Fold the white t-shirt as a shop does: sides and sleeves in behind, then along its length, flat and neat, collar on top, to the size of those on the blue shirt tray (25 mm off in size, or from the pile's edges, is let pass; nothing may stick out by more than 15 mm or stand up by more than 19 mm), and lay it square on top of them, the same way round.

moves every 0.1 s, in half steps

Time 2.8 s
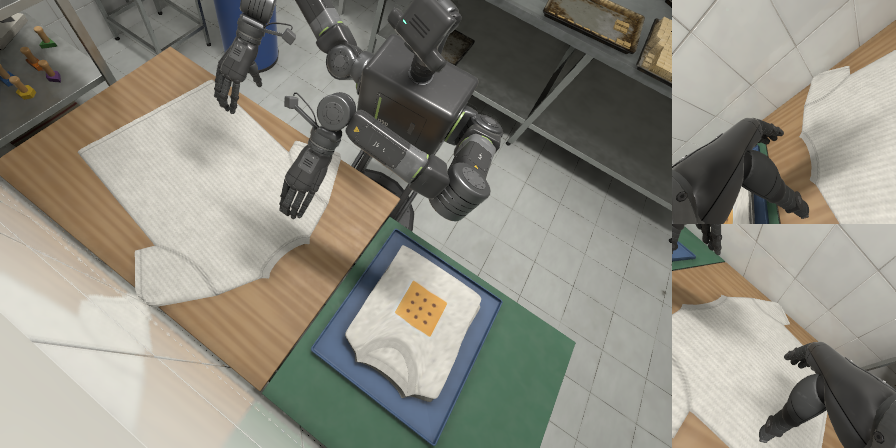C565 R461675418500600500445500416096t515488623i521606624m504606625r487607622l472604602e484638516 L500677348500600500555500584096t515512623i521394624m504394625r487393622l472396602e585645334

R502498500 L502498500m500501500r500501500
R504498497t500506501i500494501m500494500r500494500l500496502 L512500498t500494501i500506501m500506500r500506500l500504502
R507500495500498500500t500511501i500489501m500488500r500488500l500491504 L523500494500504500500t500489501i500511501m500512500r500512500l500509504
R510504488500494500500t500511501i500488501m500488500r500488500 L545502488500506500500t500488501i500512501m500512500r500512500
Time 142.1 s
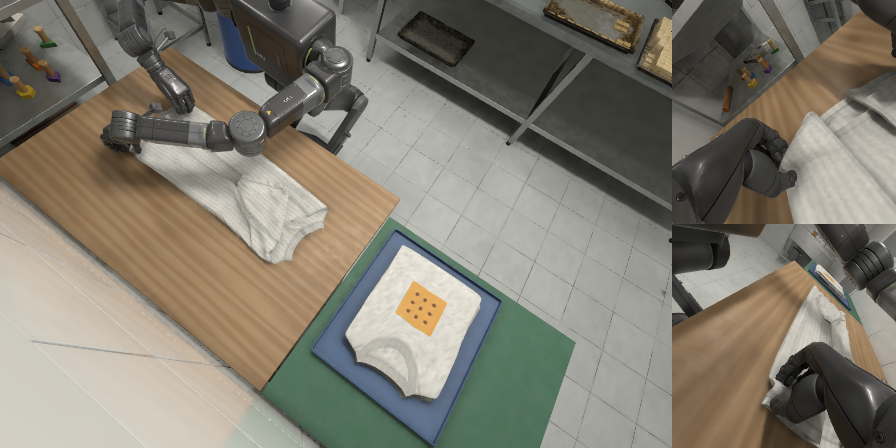C565 R401731456502600499581498442021t514523625i521559626m504560625r487557622l472561609e357685542 L369731410497600502581504442018t515472624i521438626m504441625r488441622l473439609e465685394

R509504496t501509499i500492499m500495500r500494499l500495500 L509510494t500495500i500507499m500505500r500505500l500506500
Rm500495500r500494500l501495500 L509508494t500495500i500506500m500505500r500505500l500506500
R506504499t500507500i500493499m500495500r500495500l501495500 Lt500495500i500506500m500506500r500505500l500506500
Rt500502500i500493499m500495500r500495500l500495500 Lt500494500i500507500m500506500r500505500l500506500
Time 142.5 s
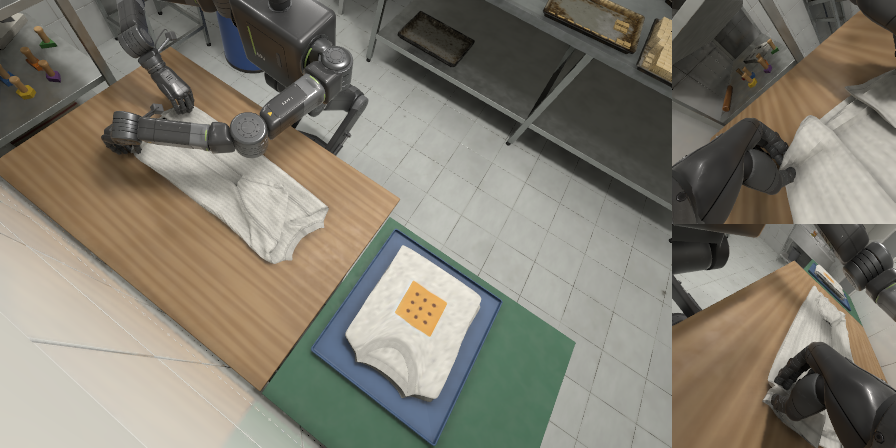C565 R402731455502600499581497442011t515528625i521553626m504554626r487550622l473555609e357686541 L370731410497600502581504442009t515468625i521442626m504446626r488447622l472446610e466685393

Rm500494499l500495500 Lt500494500i500504499m500506499r500506500l500505500
R504504499i499494498m500494499l500496500 Lm500507499
Rt501513497m500498498 Lt501489497i499509497m500505498
Rt502522494i498491496m500497497 Lt502480493i499515495m501507496
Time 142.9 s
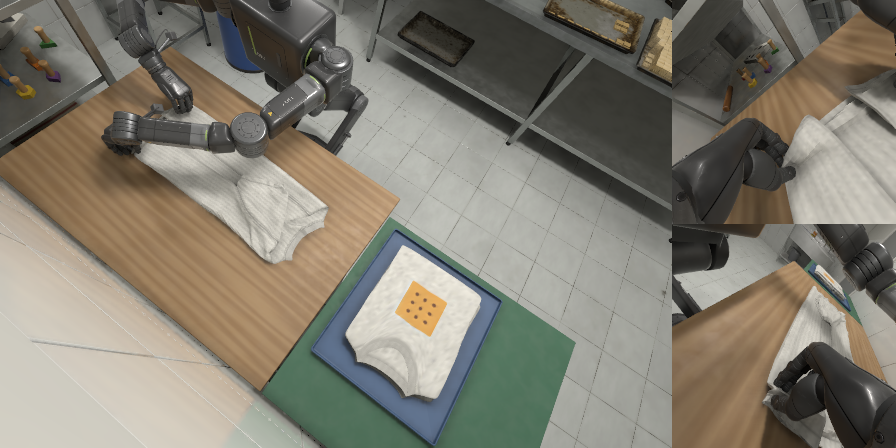C565 R402731455502600499581497442008t514527625i521550625m504550626r487547622l472550609e357686541 L370731410497600502581504442005t515467625i521444626m504449627r487453622l472451610e466685393

Rt503530490i498487494m500495496 Lt503473490i498518494m501509495
Lt503474490
hold
R502504500 Lt503473489i500517493
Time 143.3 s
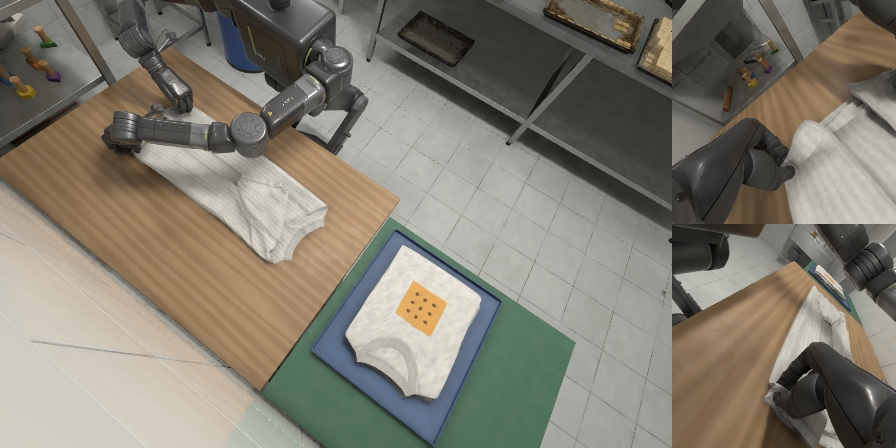C565 R402731455502600499581497442004t514532624i517551625m504551625r487548622l472549609e357686541 L370731410497600503581504442002t514466625i520447626m503449627r488453622l472451610e466686393

Rt504525491
hold
Rm501494497 L506508499t502472489i492514494m501511495
hold
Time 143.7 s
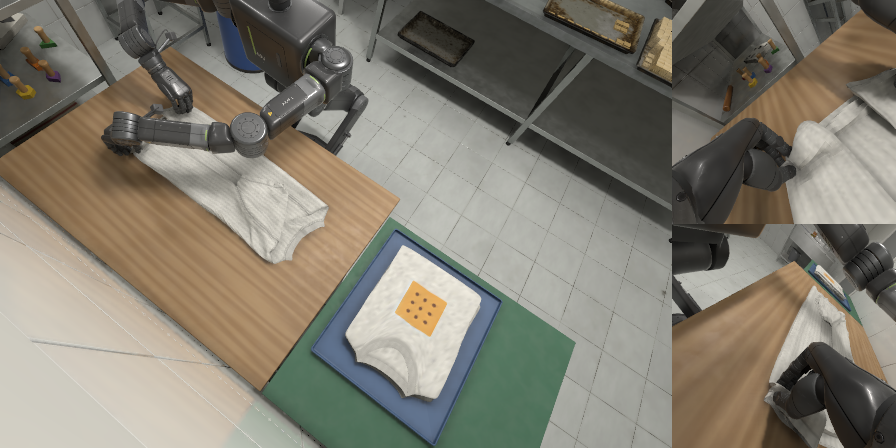C565 R402731455502600499581497442004t514532624i517551625m504551625r487548622l472549609e357686541 L370731410497600502581504442002t515466625i526449626m503449627r488453622l472451610e466685393

hold
Li499517493
hold
hold
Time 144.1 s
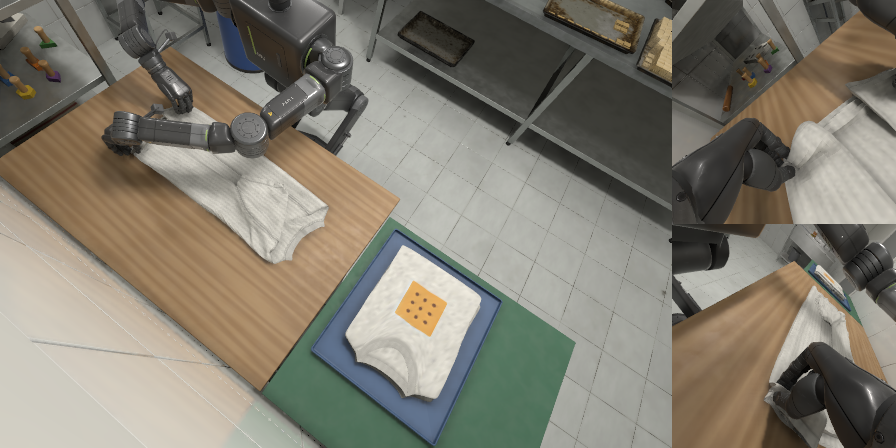C565 R402731455502600499581497442004t514532624i517551625m504551625r487548622l472549609e357686541 L370731410497600502581504442001t514466625i523448626m501450627r488453622l472451610e467685393

Lt503471489
Li493514494
Li493514494
Li496516493
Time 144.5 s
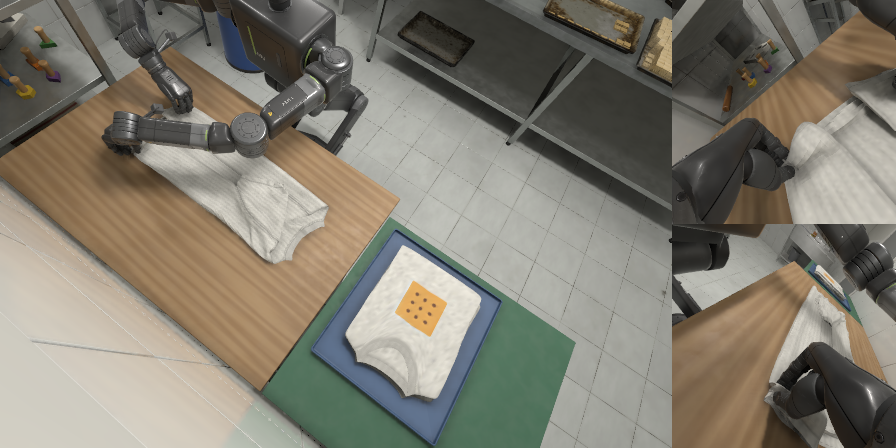C565 R402731455502600499581497442004t514532624i517551625m504551625r487548622l472549609e357686541 L370731410497600502581504442001t513466625i518448626m501450627r488453622l472451610e467685393

hold
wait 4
R504498499 L505502495
R508490497 L509496492
R513480492 L512486490
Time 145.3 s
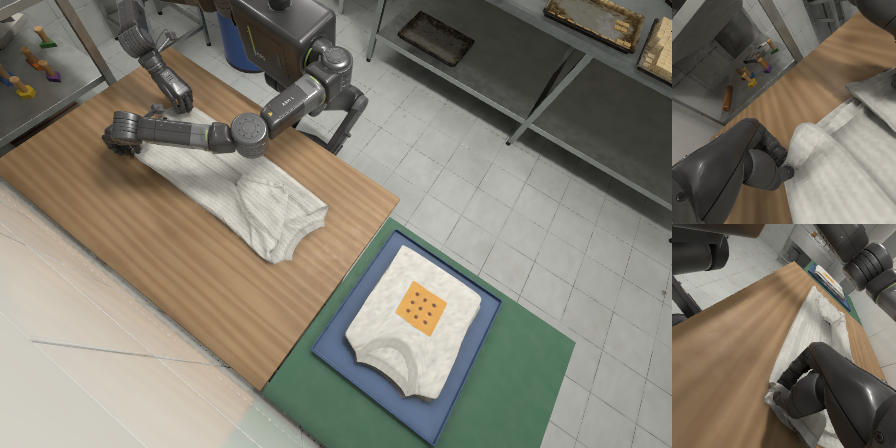C565 R402730455502600499581497442004t514532624i517551625m504551625r487548622l472549609e357686540 L370730409497600502581504442001t513466625i517448626m501450627r488453622l472451610e467685392

R518470489500502500500 L518474487500500502500
R524462486 L522464486
R527456483 L527458483
R531454480500500502500 L529454481502500502500m503509495
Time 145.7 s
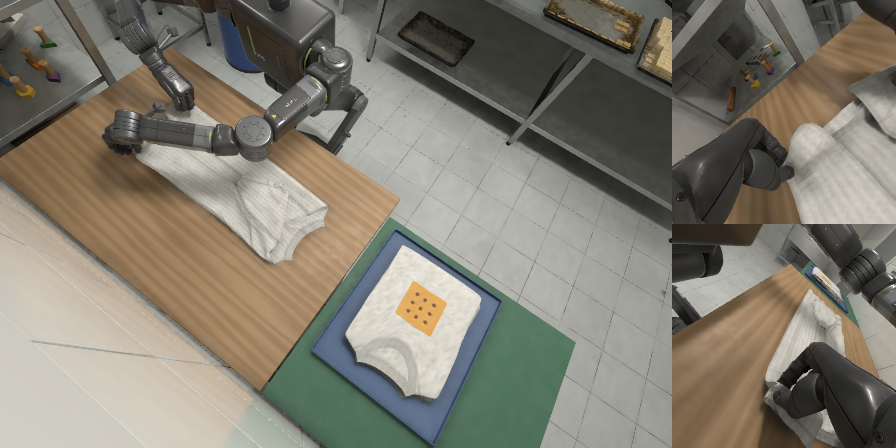C565 R406724452502600499581497441003t514532624i517551625m504551625r487548622l472549609e356684536 L374725407496600502581504442001t513466625i517448626m501451627r488453622l472451610e471683389

R533452478 L532452476503500504500
R536454475 L534454476
R540454473500502502500 L538454473503500504500
R540456473503502504500 L538454473e533480478
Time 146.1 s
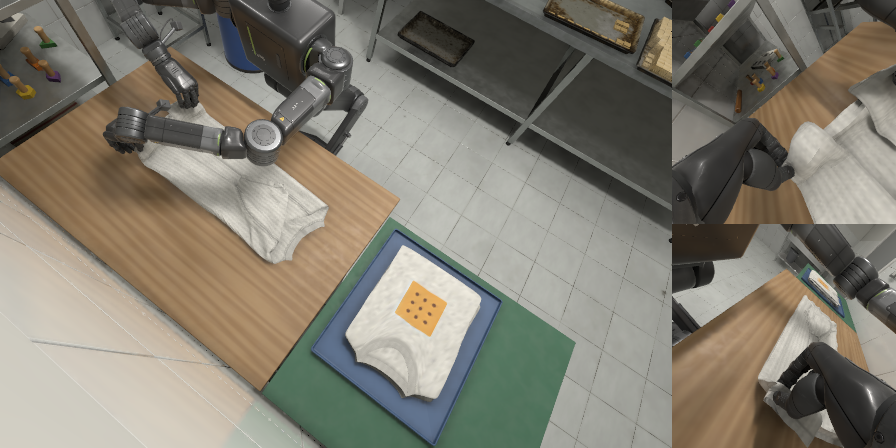C565 R412715447501600499581498441003t514532624i517551625m504551625r487548622l472549609e355682526 L380716402494600504581507442001t513466625i517448626m502450627r488453622l472451610e477680384

R540456473 L540456473503502504500e533480478
R541456470 L540456473
R541458470500500502500 L540458473503502504500
R541458470e507468438 L539456471
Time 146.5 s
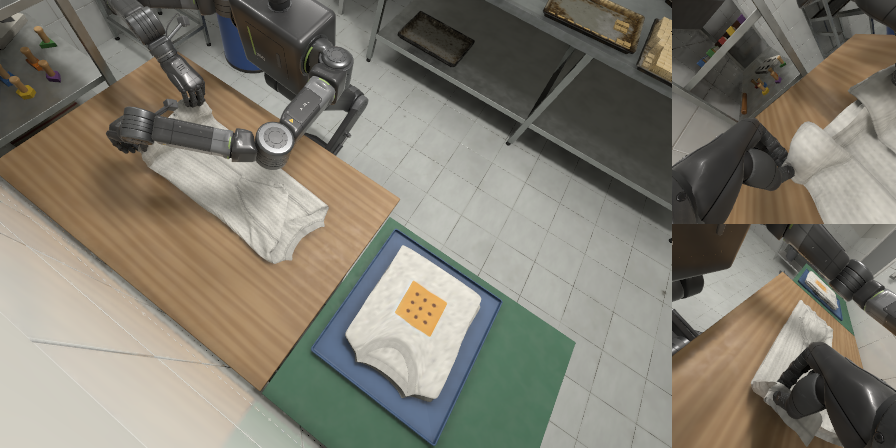C565 R420707442500600500580501441004t514532624i517551625m504551625r487548622l472549609e355677514 L387708397492600505580509441001t513466625i517448626m502450627r488453622l472451610e484677379

R541458470502502502500 L541458470502500502500
R542458472502502502500 L539456471502500502500
R542458472 L540456473503500504500
R540456473501500504500 L538456475503500504500
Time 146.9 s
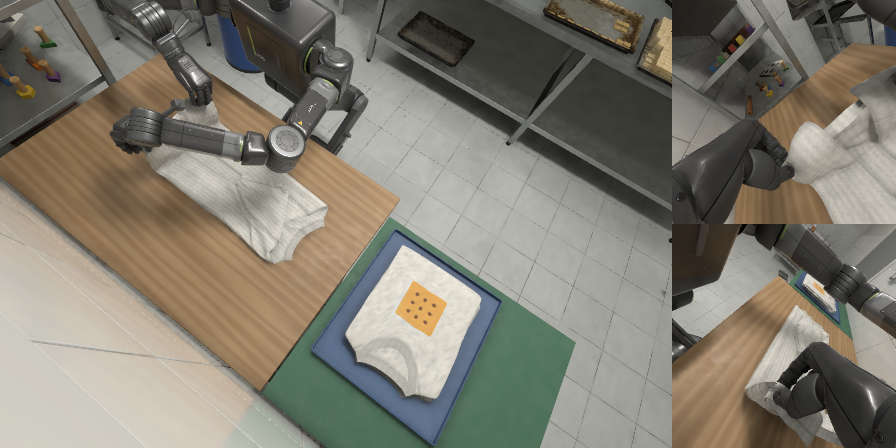C565 R427699436498600502580502440004t514532624i517551625m504551625r487548622l472549609e357671503 L394700391490599507580512441001t513466625i517448626m502450627r488453622l472451610e491675376

R538456473 L538456473503500504500
R538454473 L536456473
R536456475500502502500 L536456475502502502500e525480494
R536454475502502502500 L534454476502502502500
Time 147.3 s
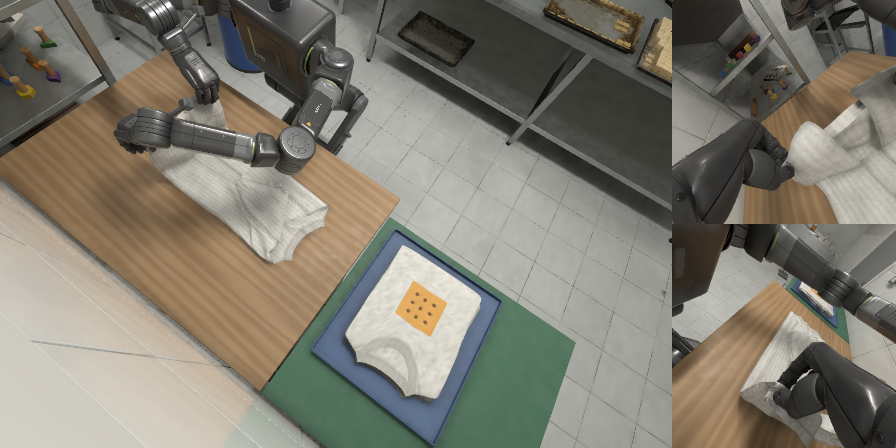C565 R434691431497600502580504440004t514532624i517551625m504551625r487548622l472549609e361664492 L401691386489599508579514441001t513466625i517448626m502450627r488453622l472451610e496672374

R536454475 L536454475503502504500
R538456475502500502500 L536456475503500504500
R536458473501500504500 L536456473503500504500
R538458473e535458459 L536456473
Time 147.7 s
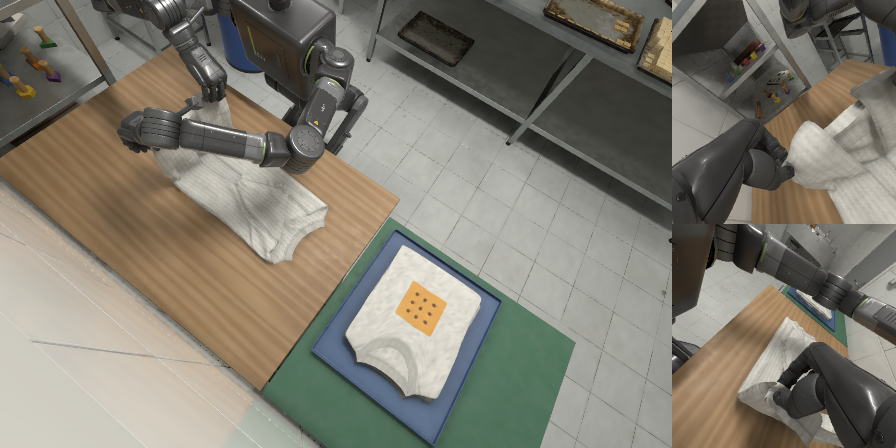C565 R441682425495600504579506440004t514532624i517551625m504551625r487548622l472549609e367657483 L408683380486599510579517441001t513466625i517448626m502450627r488453622l472451610e501669373

R538460473500502502500 L538460473502500502500
R540464473502502502500 L538462475502502502500
R542466472 L540466473503500504500
R542472472500500502500 L540472473e524488496
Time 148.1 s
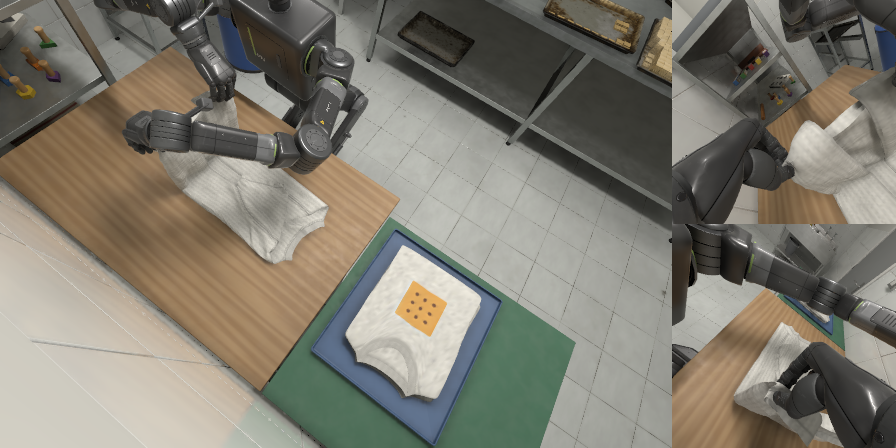C565 R448676420494600505579508439004t514532624i517551625m504551625r487548622l472549609e374650476 L414677375485598512578519440001t513465625i517448626m502450627r488453622l472451610e505667372

R540476473500500502500 L538476473503500504500e524488496
R534480476 L533480478
R527484481500500502500 L529484481
R520488486 L522488486
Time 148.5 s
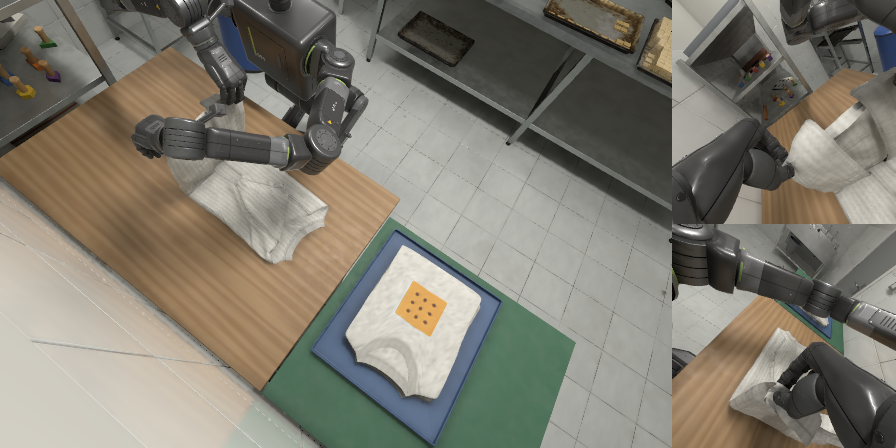C565 R456672414493600506579510439004t514532624i517551625m504551625r487548622l472549609e381646470 L422672370483598513578521441001t513465625i517448626m502450627r488453622l472451610e510666371

R517492491 L515492491500502502500
R509494496500502500500 L508494497
L504498501500500500500
R498498502
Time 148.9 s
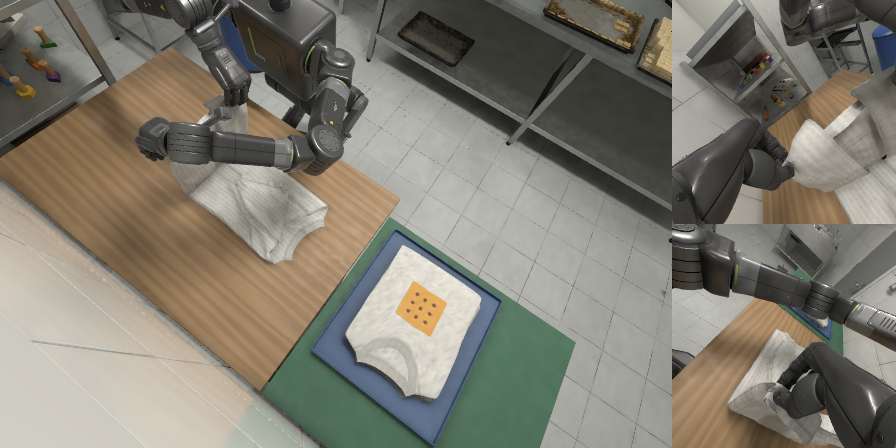C565 R458671413492599506579510439004t514532624i517551625m504551625r487548622l472549609e384645468 L424671368482597514577522440001t513465625i517448626m502450627r488453622l472451610e511666371

L499498504
hold
hold
hold
R497498505 L497496505
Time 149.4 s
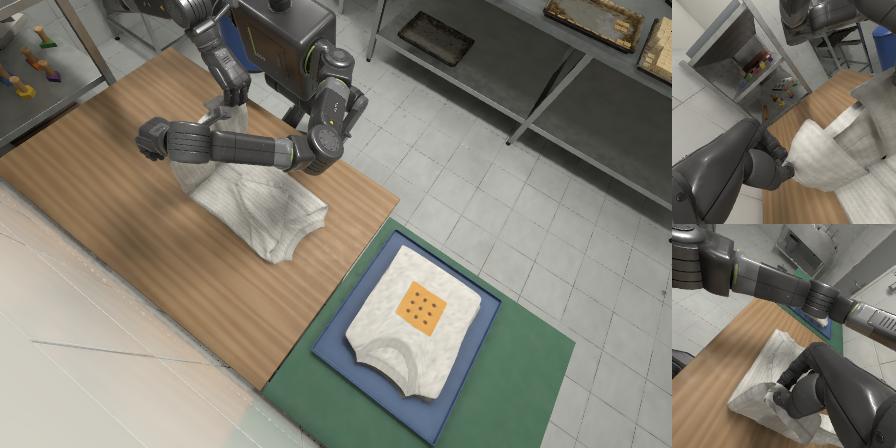C565 R458671413492599506578510439004t514532624i517551625m504551625r487548622l472549609e384645468 L424672368483598513577522441001t513465625i517448626m502450627r488453622l472451610e511666371

hold
hold
hold
L501498504
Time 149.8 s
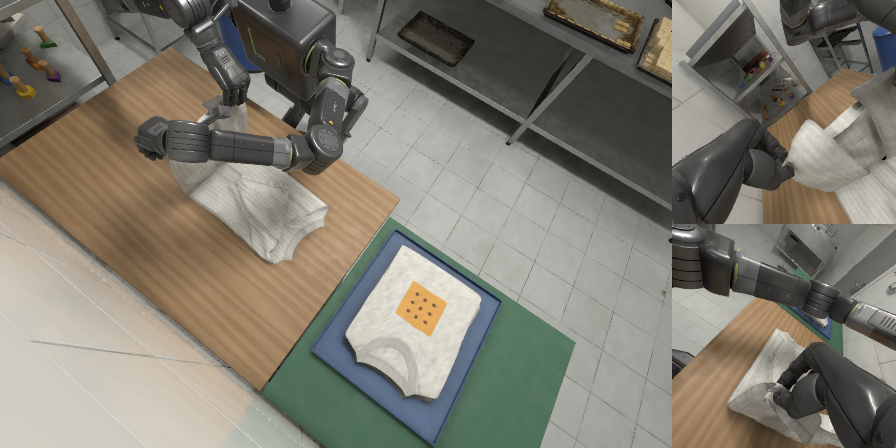C565 R458671413492600506578510439004t514532624i517551625m504551625r487548622l472549609e383645468 L424671368483598513577522441001t513465625i517448626m502450627r488453622l472451610e511666371

R501498504
hold
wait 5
R499496504 L499498504
R497496505 L497498505 B500501500
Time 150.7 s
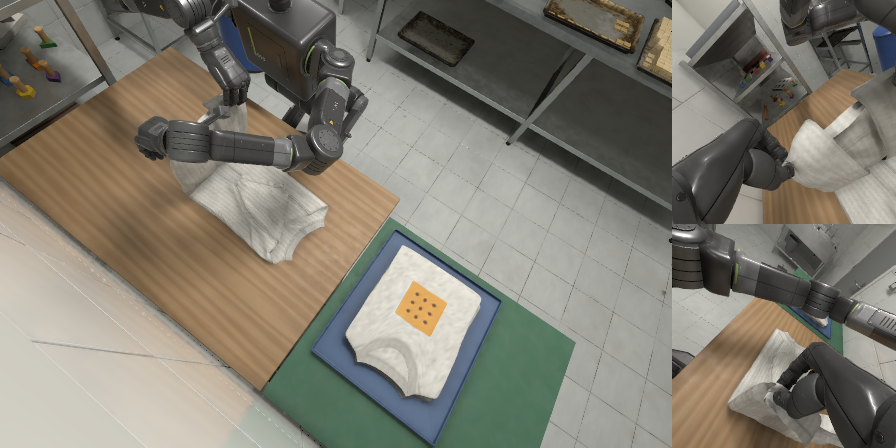C565 R457671413492599506578510439004t514532624i517551625m504551625r487548622l472549609e383645468 L424671368483598513577522441001t513465625i517448626m502450627r488453622l472451610e511666371

R495498507 L495498507 B500502500
R495498507 L495498507 B500504500
R493498507 L493498507 B499505500
R492498510 L491496508 B499506500
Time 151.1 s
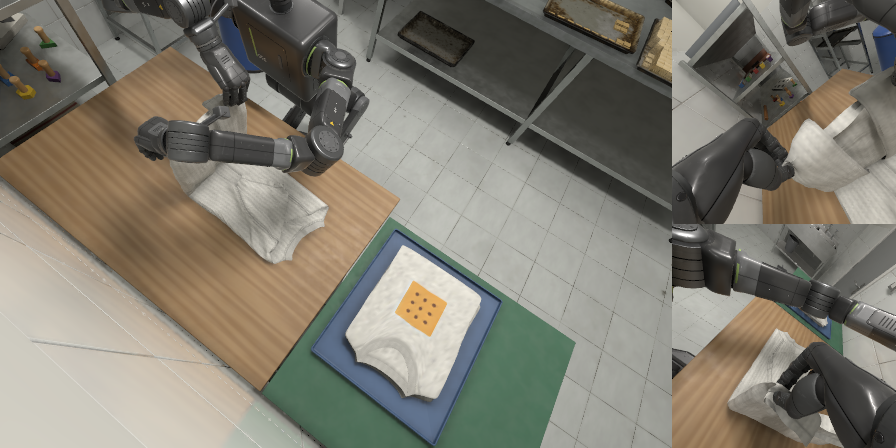C565 R458671413492600506578510439004t514532624i517551625m504551625r487548622l472549609e383645468 L424672368483598513577522441001t513465625i517448626m502450627r488453622l472451610e511666371

R490498512 L488496510 B499506500
R486498513 L486496513 B499507500
R482498513 L482498513 B499509500
R482498513 L482498515 B499510500
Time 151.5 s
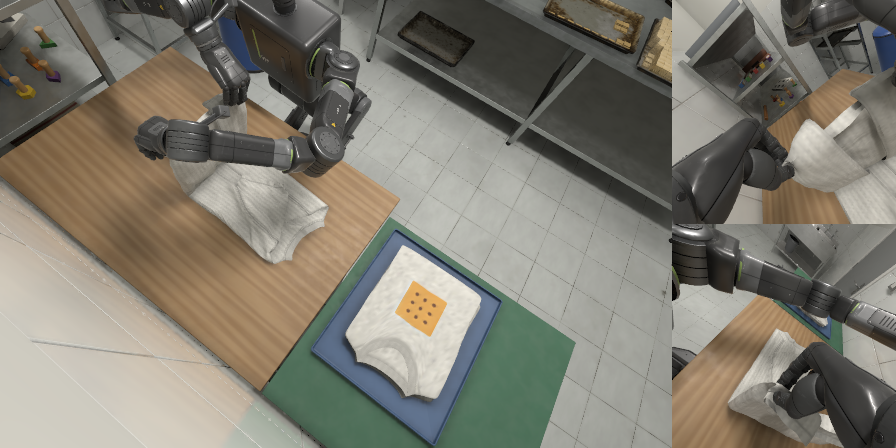C565 R457671413492600506578510439004t514532624i517551625m504551625r487548622l472549609e384646468 L424671368483598513577522440001t513465625i517448626m502450627r488453622l472451610e512666369

R482498515 L482498515 B499511500
R480498516 L480498516 B499511500
R479498518e483502519 L479498518 B499512500
R477498518e485500519 L477498518 B499512500
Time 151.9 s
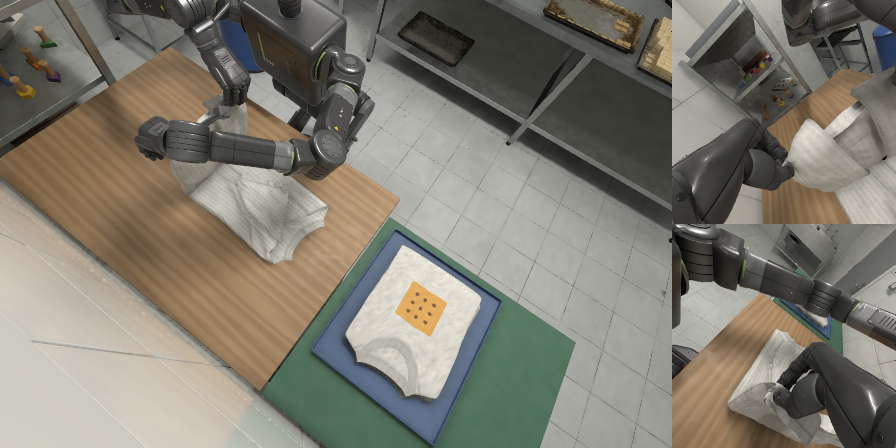C565 R458671413492600506578510439004t514532624i517551625m504551625r487548622l472549609e385647469 L424672368483598513577522440001t513465625i517448626m502450627r488453622l472451610e513665367

R475498521 L475496519 B499513500
R475498519 L473496521 B499514500
R473498519 L473496519 B498515500
R473498521 L475498521e481494507 B498516500
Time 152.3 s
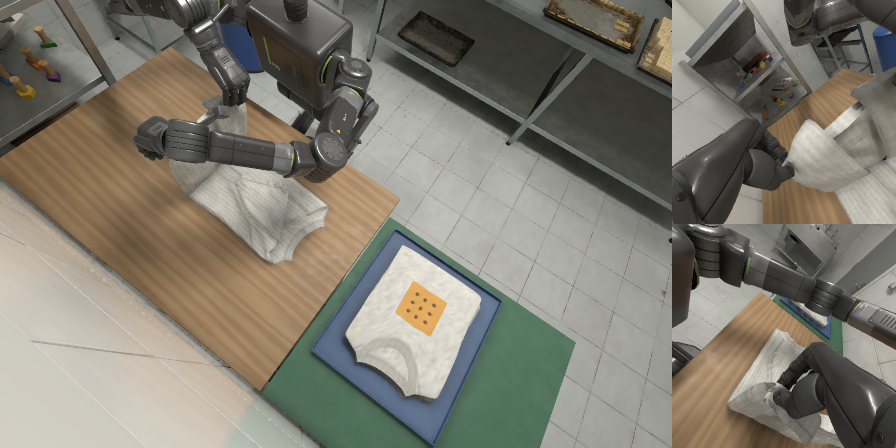C565 R457671413492600506578510439004t514532624i517551625m504551625r487548622l472549609e386648470 L423671368483598513577522441001t513465625i517448626m502450627r488453622l472451610e514665365

R474496523 L473498521e477490508 B498516500
R474496523 L474498523 B498516500
R469500522 L469500522 B498517500
R467498522 L470498524 B499517500
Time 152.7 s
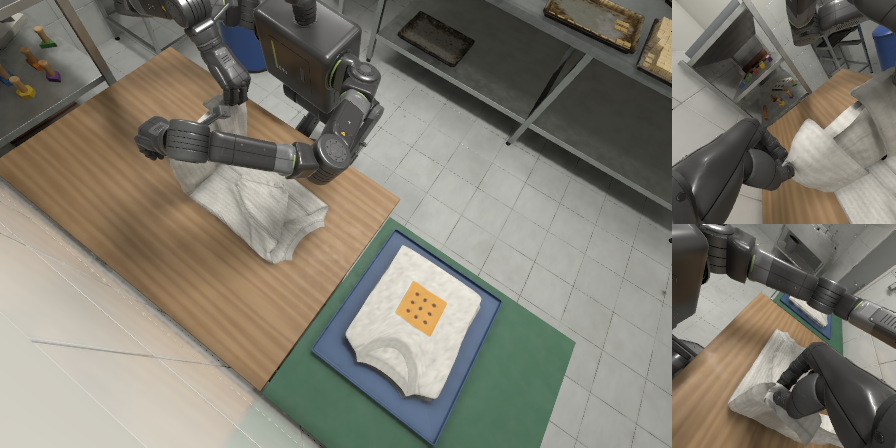C565 R458671413492600506578510439004t514532624i517551625m504551625r487548622l472549609e388650471 L424672368483598513577522441001t513465625i517448626m502450627r488453622l472451610e516664363

R469498522 L469496522 B499517500
R470498524 L469496522 B498517501
R470498524 L470496524 B498518500
R472496523 L472496525 B498518500
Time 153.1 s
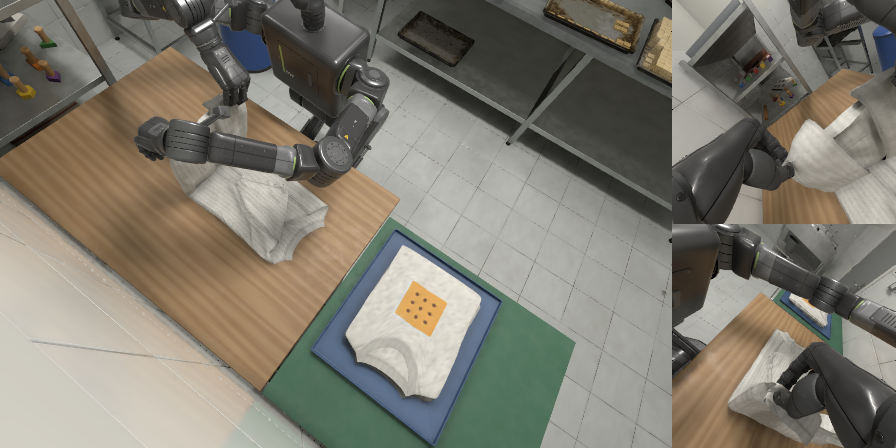C565 R458671413492600506578510439004t514532624i517551625m504551625r487548622l472549609e391652472 L424671368483598513577522440001t513465625i517448626m502450627r488453622l472451610e516663361

R471498521 L470498524 B498518500
R469498522e484506533 L469500520 B498517500
R470498524 L469498522 B498517500
R470498524 L472498523 B498517500
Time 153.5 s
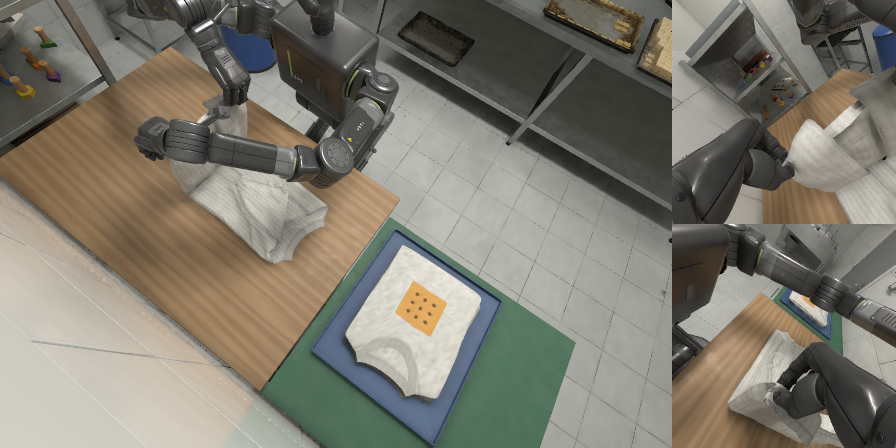C565 R458671413492600506578510439004t514532624i517551625m504551625r487548622l472549609e394653474 L424671368483598513577522441001t513465625i517448626m502450627r488453622l472451610e517662360

R471498521 L472496523 B499517500
R473498519 L473498521 B499516500
R473498519 L473498519e475490517 B498516500
R473498521 L473500519e475490517 B498515500
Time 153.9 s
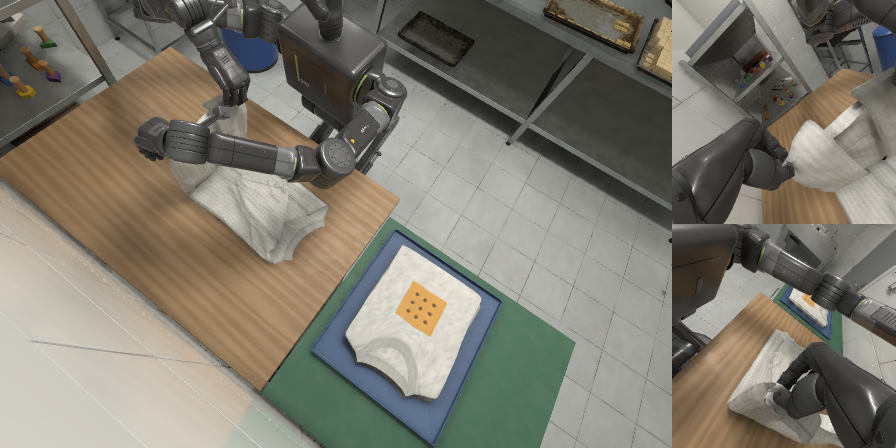C565 R457671413492600506578510439004t514532624i517551625m504551625r487548622l472549609e397656475 L424672368483598513577522441001t513465625i517448626m502450627r488453622l472451610e518661359

R477496520 L477496520e473490517 B498515500
R477498518 L477496518e475494519 B499514500
R478498516 L477498518 B499514500
R478498516 L478498516 B499513500
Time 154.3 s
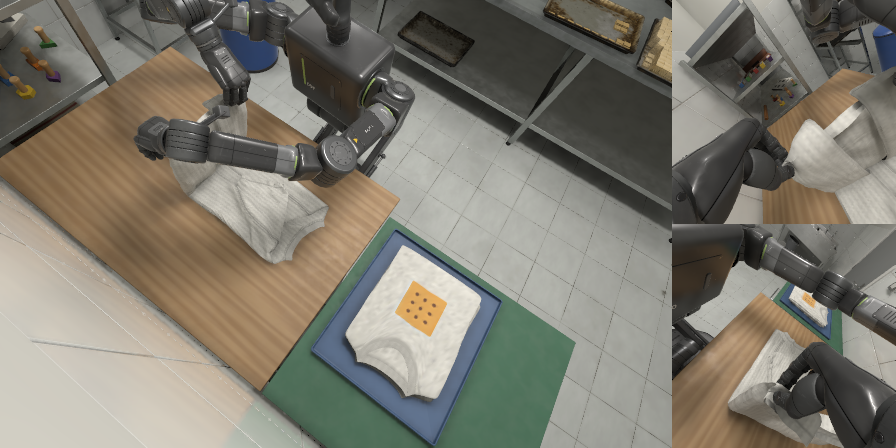C565 R458671413492600506578510439004t514532624i517551625m504551625r487548622l472549609e401657477 L424672368483598513577522441001t513465625i517448626m502450627r488453622l472451610e518659359

R480498516 L480498516 B498512500
R482498515 L484496513 B499511500
R484498515 L484496515 B499510500
R486498511 L486498511 B499509500
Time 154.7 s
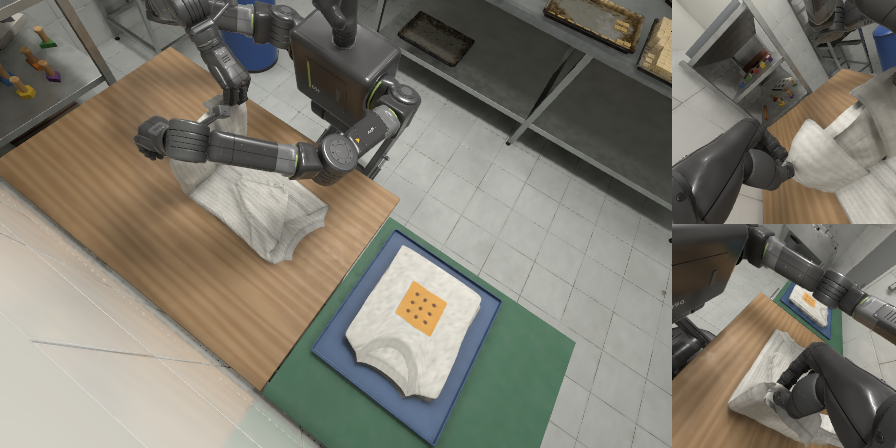C565 R458671413492600506578510439004t514532624i517551625m504551625r487548622l472549609e404659478 L424671368483598513577522441001t513465625i517448626m502450627r488453622l472451610e519659359

R488498510 L488500510 B499508500
R490498510 L492498510 B499508500
R491498508 L492496510 B499507500
R493498507 L493496507 B500505500
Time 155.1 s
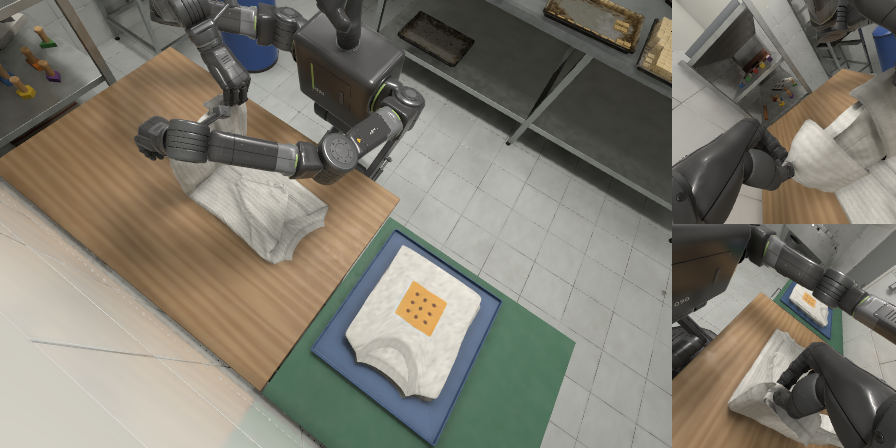C565 R458671413492600506578510439004t514532624i517551625m504551625r487548622l472549609e406660478 L424671369483598513577522441001t513465625i517448626m502450627r488453622l472451610e519658360

R495496507 L495496505 B500504500
R495498505 L497498505 B500503500
L499498504 B500502500
R502498502
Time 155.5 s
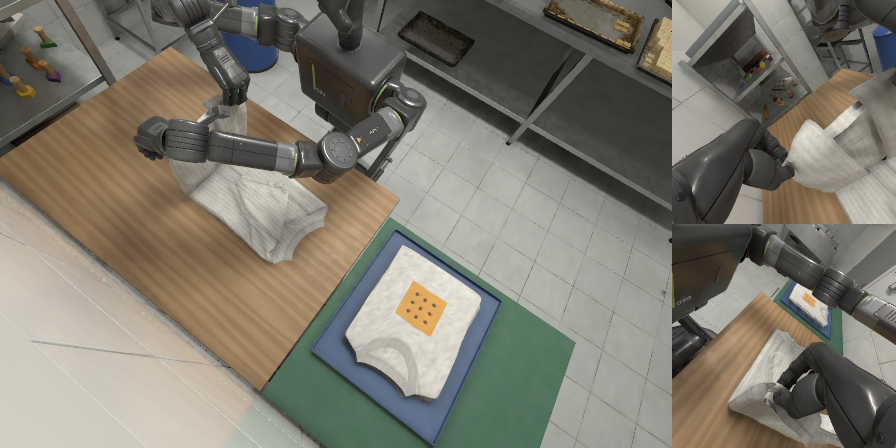C565 R457671413492600506578510439004t514532624i517551625m504551625r487548622l472549609e407660479 L423671368483598513577522441001t513465625i517448626m502450627r488453622l472451610e519658360

hold
hold
hold
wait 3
R509498496 L509498496
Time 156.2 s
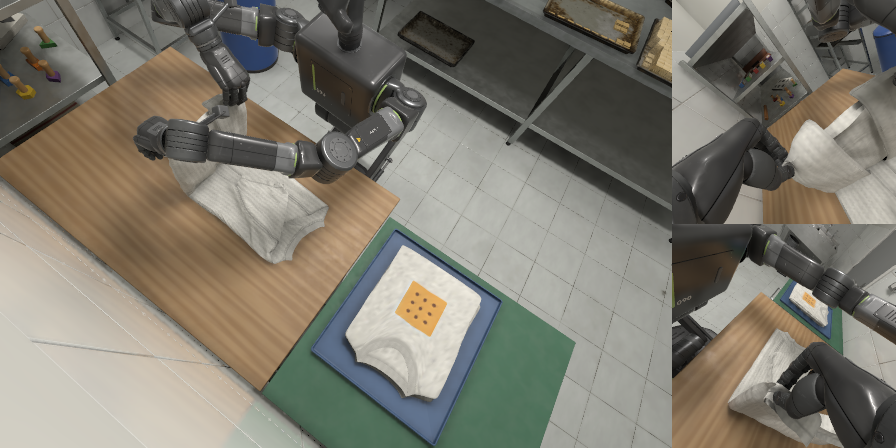C565 R457671413492600506578510439004t514532624i517551625m504551625r487548622l472549609e407660479 L423671368483598513577522441001t513465625i517448626m502450627r488453622l472451610e519658360

R517500491 L517500491
R527504483500500502500 L525502483502500502500
R535508478 L533506480503500504500
R542510474503500504500 L540510473503500504500
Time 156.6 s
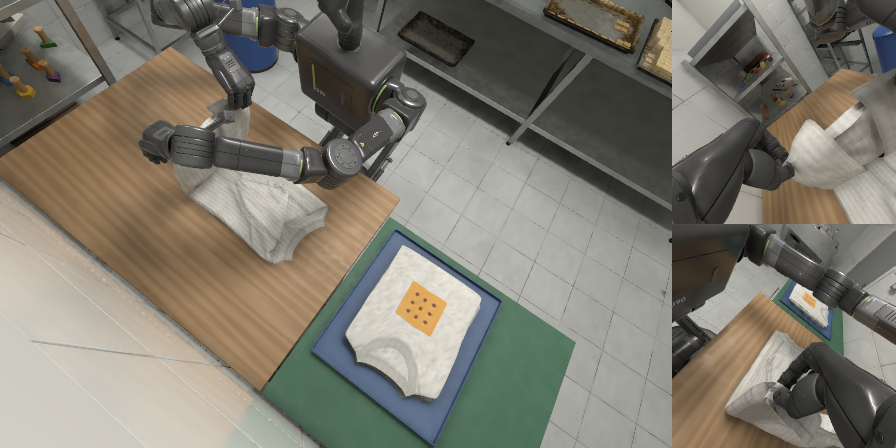C565 R461672410492599506578510439004t514532624i517551625m504551625r487548622l472549609e407659475 L427672366482597514577523441001t513465625i517448626m502450627r488453622l472451610e522660356

R546514472 L545512470503502504500
R547518469503500504500 L545516470503502504500
R545522470 L543520470503502504500
R542526472 L540524473503500504500
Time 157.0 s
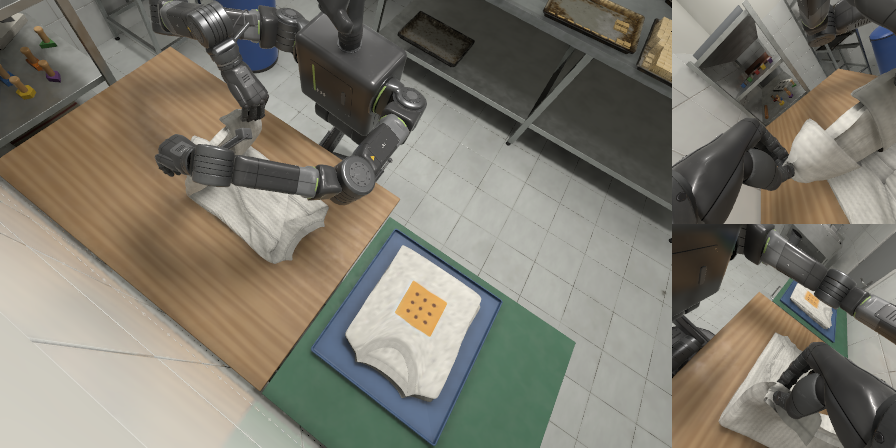C565 R468675405490599508578513439003t514532624i517551625m504551625r487548622l472549609e410658466 L434675361480597515576525440001t513465625i517447626m502450627r488453622l472451610e531665349

R540530473500502502500e512500465 L540528473e542528474
R538536475e512500467 L538534475502500502500e541528477
R538538475500500502500 L538538475503502504500e541532479
R536540475502500502500 L536542475e537534481
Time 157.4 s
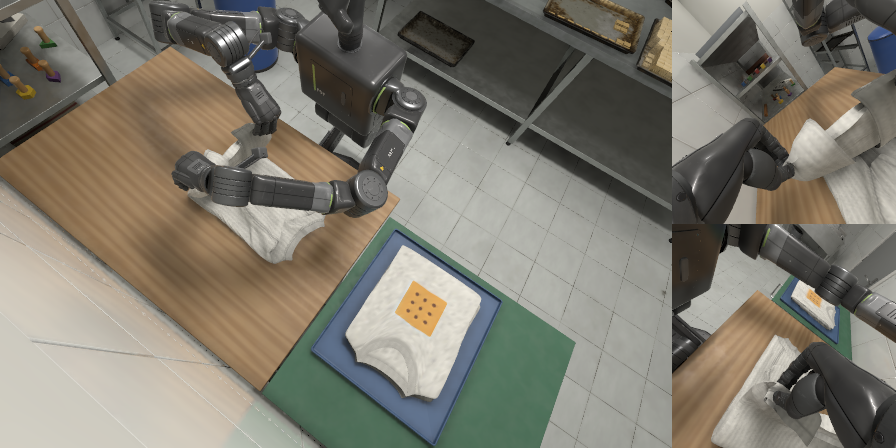C565 R477683399489599509578514439003t514532624i517551625m504551625r487548622l472549609e412659459 L442682355478596517575528441001t513465625i517447626m502450627r488453622l472451610e539671344

R534542476 L534542474503500504500
R534542476500502502500 L532542476502500502500
R536542475501500504500 L534544476502500502500
R536542475i503485494 L535542478502502502500
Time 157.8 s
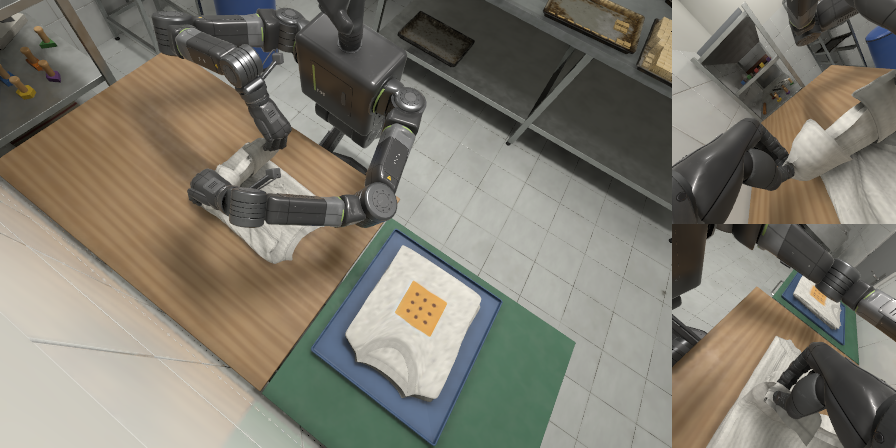C565 R482690395487599510577516439003t514532624i517551625m504551625r487548622l472549609e415661452 L447690350476595519575530441001t513465625i517447626m502450627r488453622l472451610e546678341

R536542475500500502500 L536540475503502504500
R536540475500502502500 L536540475
R536540475t502526491m500493497 L536540475503500504500
R536540475502502502500m500492497 L536540473
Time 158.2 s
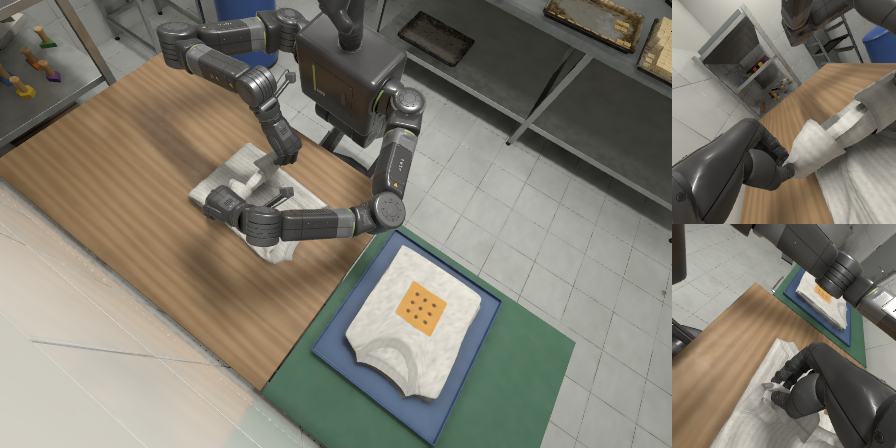C565 R489698389486598511577518439003t516532625i526549625m504551625r487548622l472549609e419663445 L454698345475595520574532441001t513465625i517447626m502450627r488453622l472451610e553685340

R536540473 L536542473502500502500
R536540473500500502500t501528490e526508463 L534540476502502502500e532520498
R536540475500500502500m501492496 L535540478
R533536480 L531536478500500502500
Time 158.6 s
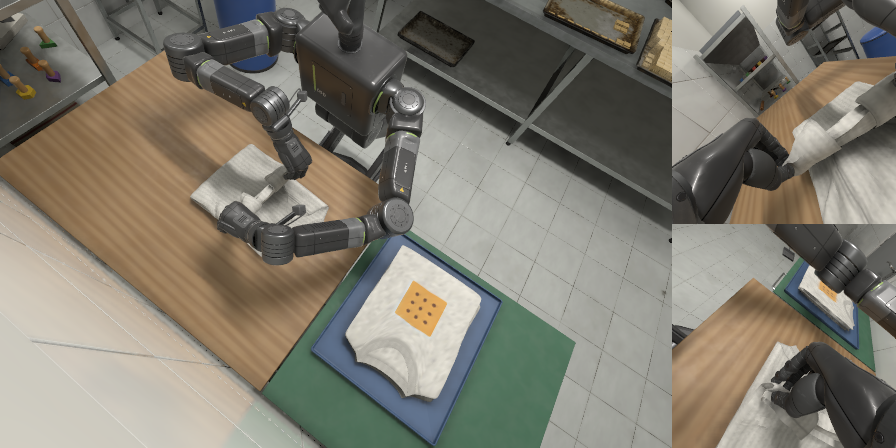C565 R497708383484598513576520439003t516531625i526549625m503550626r487548622l472549609e424665437 L462708339473594522573535441001t513465625i517447626m502450627r488453622l472451610e560689339

R527530483i493487494 L527532483500500502500
R520524486 L520522486500500502500
R515516491500500502500t502528490i494486494 L513514492
R508508499i496484493 L506506497
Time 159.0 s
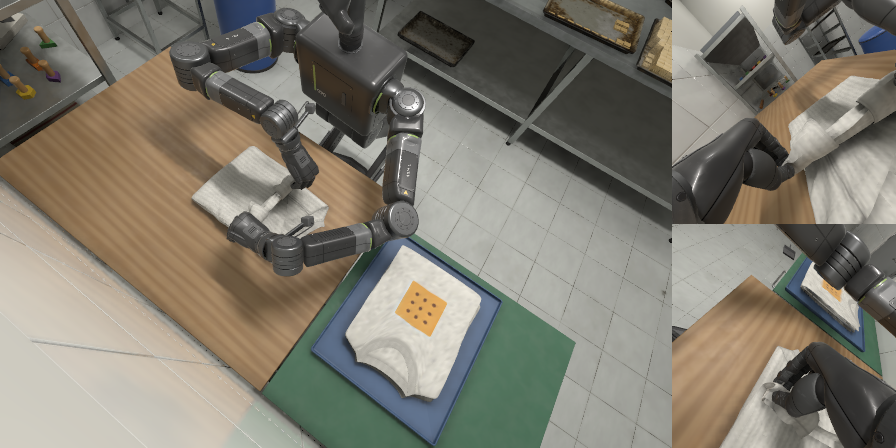C565 R501713380484598513576521438003t515532625i522551626m504550626r487548622l472549609e427668433 L466713336472593523572536441001t513465625i517447626m502450627r488453622l472451610e563692339

L502502502500500500500
hold
Rm501491496
L500496502
Rt502529489i494486494
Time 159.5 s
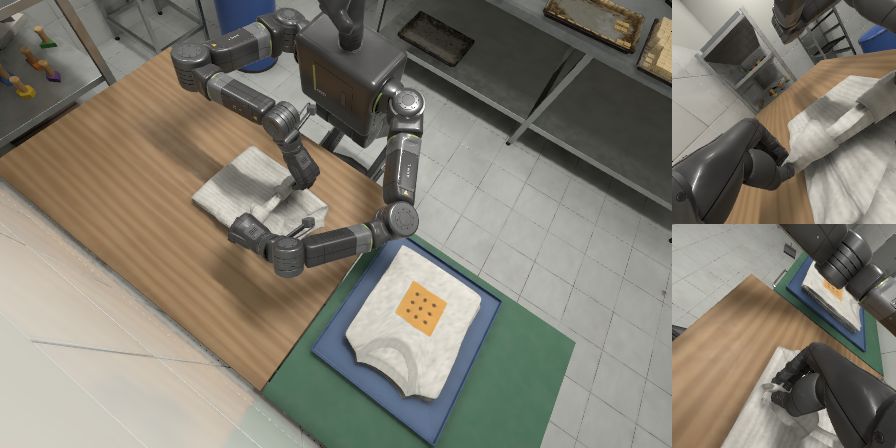C565 R502714380483598513576521439003t516531625i526549625m503550626r487548622l472549609e428668432 L466714336472593523572536441001t513465625i517447626m502450627r488453622l472451610e564693339

hold
L500496502
Ri493488495
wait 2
L500498502
R502500500 L504500499
R507506495 L508506497
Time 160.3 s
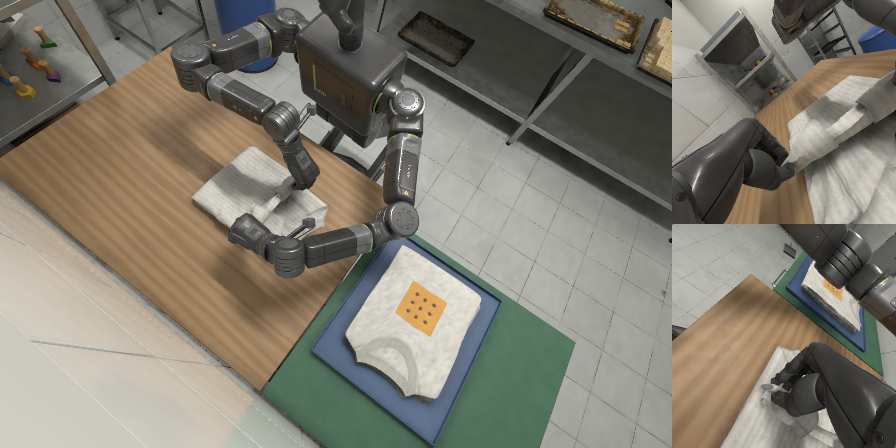C565 R502714380483598513576521438003t516531625i526548625m503550626r487548622l472549609e428668432 L467714335472593523572536441001t513465625i517447626m502450627r488453622l472451610e564693339

R514514489 L513512492
R520520486500502500500 L518520489
R524522484 L522522486498500498500
R524522484 L522524486
